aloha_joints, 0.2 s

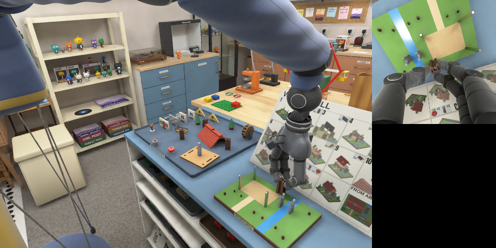R joints 94 86 -119 85 -64 5 35, 540 -842 78, 1 6 -100, 59 81 6, 8, tips 0 -17 176, 15 17 179, -15 11 176. Torso joints 835. Camera -47 -1036 544, 63 64 -43, 69 -72 -7
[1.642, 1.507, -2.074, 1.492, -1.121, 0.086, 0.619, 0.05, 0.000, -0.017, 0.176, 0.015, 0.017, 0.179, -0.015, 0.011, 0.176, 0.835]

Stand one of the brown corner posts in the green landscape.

[1.631, 1.504, -2.077, 1.489, -1.106, 0.088, 0.620, 0.00, 0.000, -0.012, 0.174, 0.015, 0.008, 0.175, -0.015, 0.010, 0.176, 0.835]
